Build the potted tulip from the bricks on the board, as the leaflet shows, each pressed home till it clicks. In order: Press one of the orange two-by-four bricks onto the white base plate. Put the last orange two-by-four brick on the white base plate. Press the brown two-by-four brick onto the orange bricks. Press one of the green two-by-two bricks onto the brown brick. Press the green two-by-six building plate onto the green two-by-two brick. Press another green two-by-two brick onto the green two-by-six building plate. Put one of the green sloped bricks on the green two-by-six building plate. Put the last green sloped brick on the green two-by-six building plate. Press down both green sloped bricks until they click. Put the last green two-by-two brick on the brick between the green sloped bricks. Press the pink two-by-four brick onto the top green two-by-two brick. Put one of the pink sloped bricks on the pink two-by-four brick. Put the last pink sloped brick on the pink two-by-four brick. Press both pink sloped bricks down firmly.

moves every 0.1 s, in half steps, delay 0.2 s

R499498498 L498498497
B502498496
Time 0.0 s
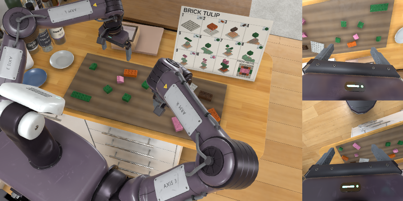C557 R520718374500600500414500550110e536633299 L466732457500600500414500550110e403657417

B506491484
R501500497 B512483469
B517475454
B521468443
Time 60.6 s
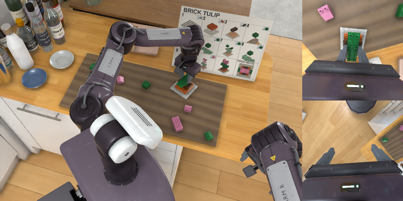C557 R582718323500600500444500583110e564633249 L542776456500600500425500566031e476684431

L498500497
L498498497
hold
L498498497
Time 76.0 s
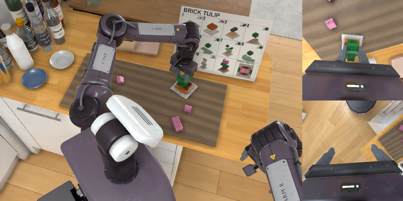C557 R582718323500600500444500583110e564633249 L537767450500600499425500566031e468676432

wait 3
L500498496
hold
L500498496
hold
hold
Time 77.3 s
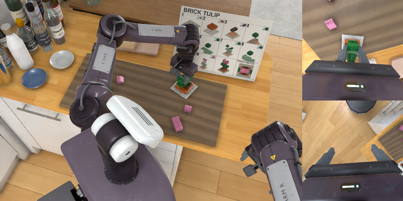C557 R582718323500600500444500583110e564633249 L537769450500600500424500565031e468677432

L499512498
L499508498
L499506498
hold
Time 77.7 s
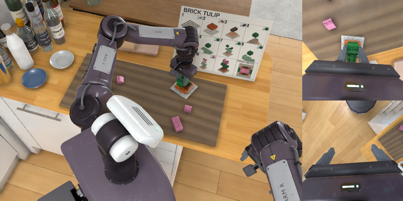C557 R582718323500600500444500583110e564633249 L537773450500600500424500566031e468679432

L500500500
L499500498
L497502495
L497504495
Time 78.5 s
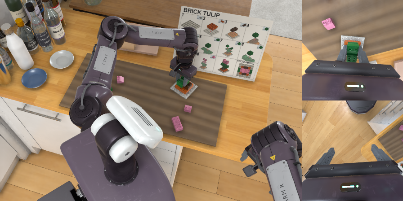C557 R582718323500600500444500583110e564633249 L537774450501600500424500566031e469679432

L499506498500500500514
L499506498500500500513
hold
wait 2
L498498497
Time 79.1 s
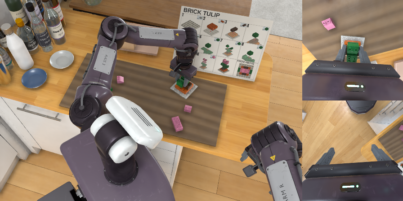C557 R582718323500600500444500583110e564633249 L537774450501600500424500566043e469680432

L497482495
L497456495
L482450502500506500500
L455466511500514500500e465482501
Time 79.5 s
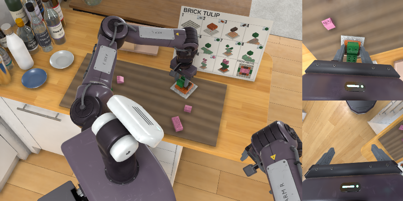C557 R582718323500600500444500583110e564633249 L537772450500600500424500566044e468679432

L423486524500524500504e440490502
L392502535500532500500e418504502
L376516540501538502500
L372526540501540502500
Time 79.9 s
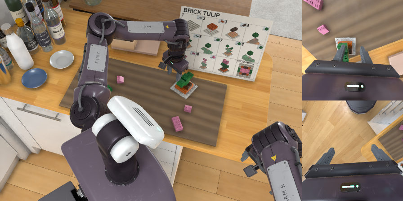C557 R582718323500600500444500583110e564633249 L525766454501600500434501575044e459676433

L373530539500540500500
L377532537500540500500
L377530537501538502500
L375522538501540502500
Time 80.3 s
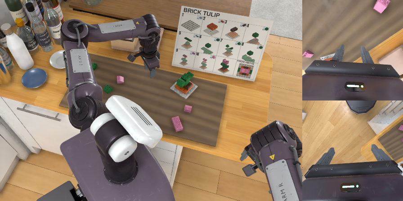C557 R582718323500600500444500583110e564633249 L497773464501600500460501591048e436682431

L376516540500540500500
L373510539500540500500
Re501498506 L373508539503540501504e457518473
L376506540503540501500
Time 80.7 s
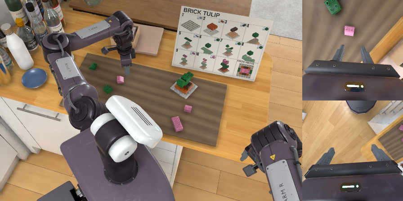C557 R582718323500600500444500583110e564634249 L470778473501600499488501599048e420691425

L370504541501542502500
L380502538501538502500
L401502531503532501500
L428502524503524501500
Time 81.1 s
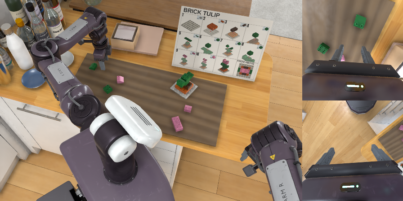C557 R582718323500600500444500583110e564633249 L442779483501600499518501598052e411694419

L455500514501516502500
L482498504
L497498499500502500503
hold
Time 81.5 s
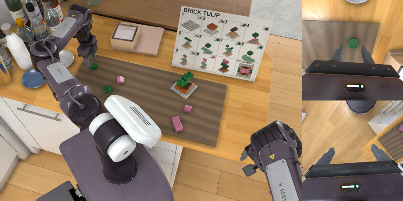C557 R582718323500600500444500583110e564633249 L428780488500600499533500594052e410694419

hold
hold
L500496496503500501494
hold
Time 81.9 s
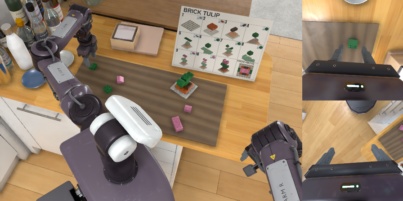C557 R582718323500600500444500583110e564633249 L428780488500600499534500594055e411694419

L501498497500500500500
L501498497500500500505
hold
hold
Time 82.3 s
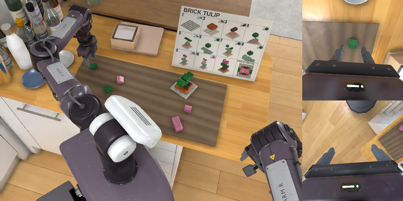C557 R582718323500600500444500583110e564633249 L428780488500600500534500594049e410694419

L502518496500502500500
L503536498500506500500
L502540499
L501536497
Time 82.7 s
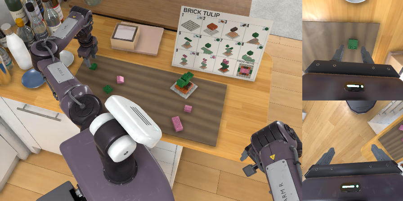C557 R582718323500600500444500583110e564633249 L429783488500600500535500594050e411694419

L500528496
L500518496500500500470
L498508497
hold
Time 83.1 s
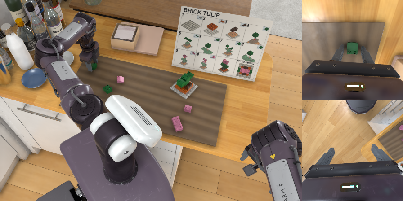C557 R582718323500600500444500583110e564633249 L429791488500600500536500593050e413693421

hold
hold
L500498496
L500494496
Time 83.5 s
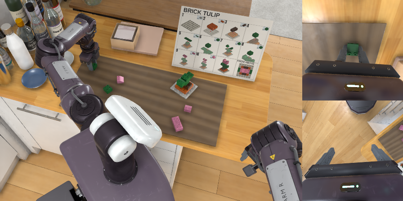C557 R582718323500600500444500583110e564633249 L429792488500600500536500593031e414693421

L501476497
L505458497500498500500
L527456490500492500500
L556462484500484500500
L591466479500474500500
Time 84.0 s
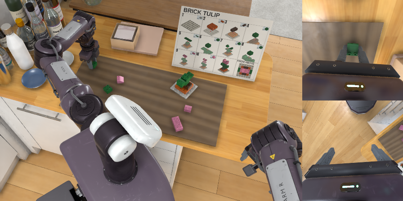C557 R582718323500600500444500583110e564633249 L429787488500600500536500593031e412693420

L612470475500466500500
L622472473499464498500
L621474471499464498500
L618474471500464500500
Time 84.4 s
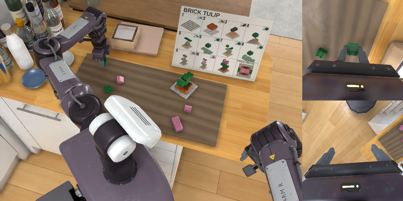C557 R582718323500600500444500583110e564633249 L447780484500600500518500598031e414693421

L617474472500464500500
L620474472499464498500
L621476471499464498500e575480529
L620478472500464500500e584476528
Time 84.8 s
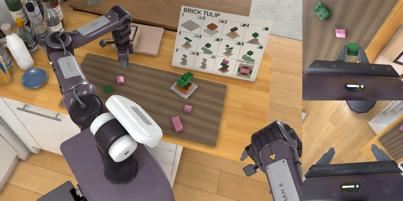C557 R582718323500600500444500583110e564633249 L474775478500600500491500600031e424691427

L621476471500464500500e592464523
L620478472500464500500e598464517
L619476475502464499500e605466510
L617480472500464500500e608478503
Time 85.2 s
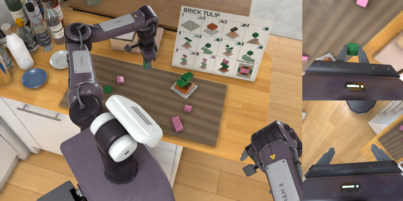C557 R582718323500600500444500583110e564633249 L501770472500600500464500593031e441685432

L617484472499464498500e608488496
L614492471499464498500e612488487
L606496476502468499500e609494479
L586500479502476499500e592506478
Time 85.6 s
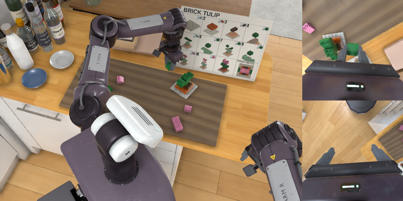C557 R582718323500600500444500583110e564633249 L527766467500600500440500580031e464680433

L558506483500482500500e570512480
L527504490
L505500497
hold
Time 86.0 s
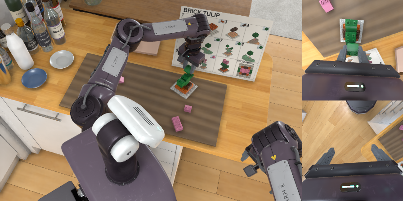C557 R582718323500600500444500583110e564633249 L547767462500600500425500566031e482679428

L496498498
L498500497
L499504498502498499500
L500510500
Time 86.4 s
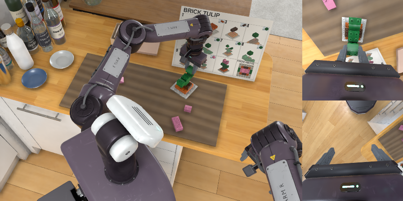C557 R582718323500600500444500583110e564633249 L547767462500600500425500566031e483680428

L497514499
L498516497
L497514495
L497512495
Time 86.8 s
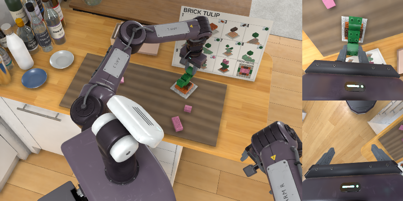C557 R582718323500600500444500583110e564633249 L548769463500600500424500565031e483681428

L497508495
L498506497
L499504498
hold
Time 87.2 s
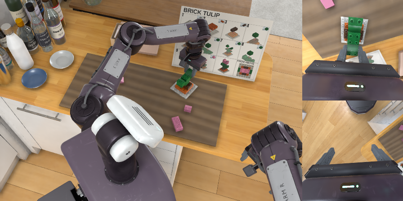C557 R582718323500600500444500583110e564633249 L547773462500600500424500565031e483682429

L498500497
L497502495
L497504495
L496508498
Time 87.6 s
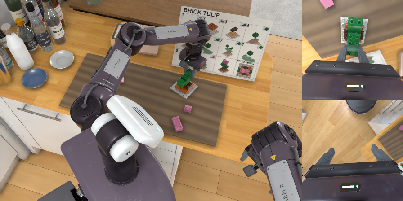C557 R582718323500600500444500583110e564633249 L547773462501600500424500565031e483683429

hold
hold
hold
L497506495498500501514
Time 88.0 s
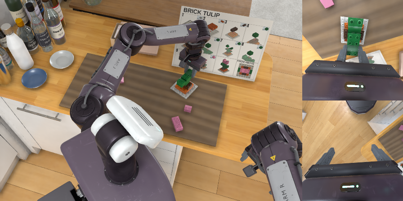C557 R582718323500600500444500583110e564633249 L548773462501600501424500565031e483683429

L497506495498500501513
hold
hold
hold
hold
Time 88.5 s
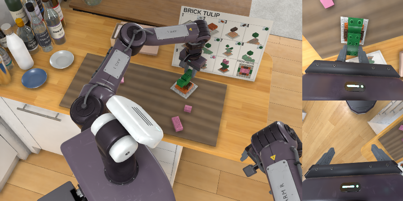C557 R582718323500600500444500583110e564633249 L548773462501600500424500565031e484683429

L497482499
L496456498
L497446495502510499500
L495458492500526500500
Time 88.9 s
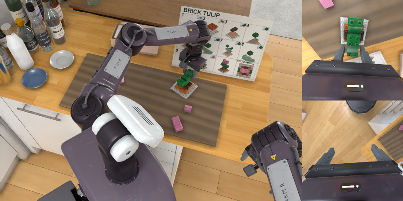C557 R582718323500600500444500583110e564633249 L547773462500600500424500565044e483683429

L492474491501546502507
L491486489501566502500
L490492487500576500512e498480497
L489496486500578500500
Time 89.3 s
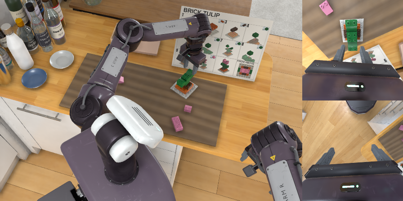C557 R582718323500600500444500583110e564633249 L547765461500600500438500579044e481678429

L489496486500578500514
L489500486500578500500
L490502487500578500505
L491502489500576500500e504484495
